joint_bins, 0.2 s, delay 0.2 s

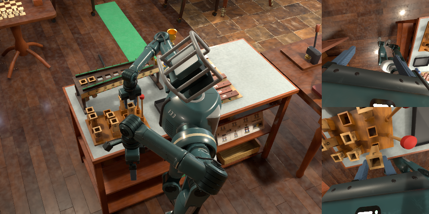R joints 86 84 -97 138 -99 83 126, 294 -305 213, 1 0 -100, -95 -32 -1, 41. L joints 3 126 31 117 -42 99 -141, 292 297 511, 0 0 -100, 0 -100 0, 110. Torso joints 494. Base. Camera 283 1056 1577, -8 -70 -71, -100 9 2

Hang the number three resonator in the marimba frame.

137 123 140 100 141 142 65 72 129 128 128 128 128 128 128 255 128 128 128 128
